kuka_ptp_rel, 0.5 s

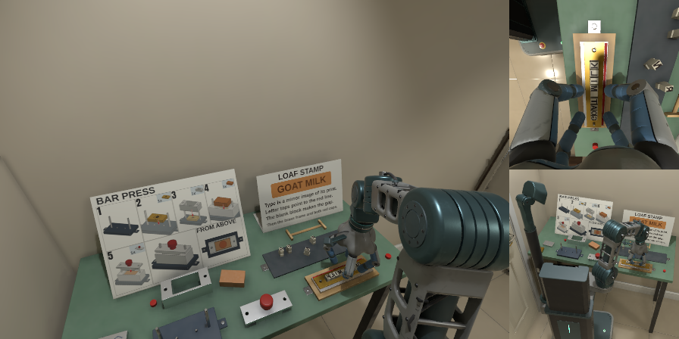R joints 97 -61 7 120 0 53 16, 298 -351 844, 0 0 -100, 62 -79 0, 55, tips 0 -37 157, 37 0 157, 0 37 157, -37 0 157. Torso joints 482. Base. Camera 18 121 1476, 74 -41 -53, -48 -88 0

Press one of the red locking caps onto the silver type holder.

PTP_REL {A1 -0.03, A2 13.29, A3 11.67, A4 -16.38, A5 -0.08, A6 4.63, A7 -13.73}
GRIP(55.7)
